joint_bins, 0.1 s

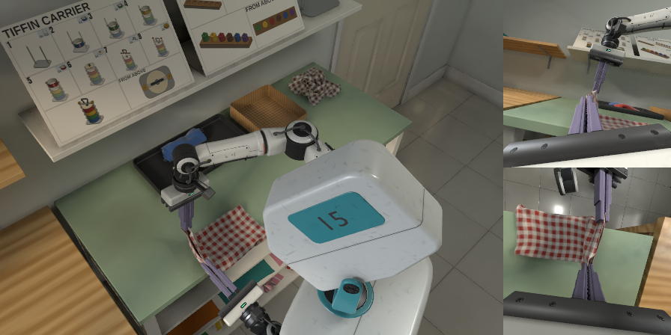R joints 96 30 -95 76 -81 83 -115, 562 -147 883, 4 12 -99, 34 93 12, 2. L joints 43 8 -110 93 -65 -92 -54, 451 -81 848, 93 -25 25, -33 -89 31, 3. Torso joints 291. Base. Camera 41 410 1942, 32 -59 -74, -87 -49 0

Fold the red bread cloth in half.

129 133 129 132 129 128 128 0 131 126 127 131 130 129 114 9 128 128 128 128
